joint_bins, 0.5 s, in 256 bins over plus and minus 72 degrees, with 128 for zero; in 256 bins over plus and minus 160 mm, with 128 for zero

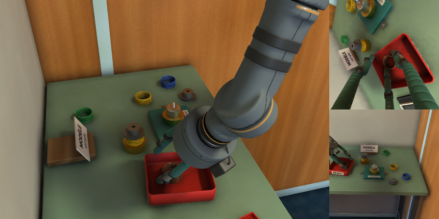R joints 48 -69 68 89 -76 44 -21, 621 -124 34, 26 -50 -83, -96 -4 -28, 61. Torso joints 884. Camera 761 395 580, -20 -78 -59, -97 25 0

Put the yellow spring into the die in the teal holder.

129 132 105 142 134 130 113 122 128
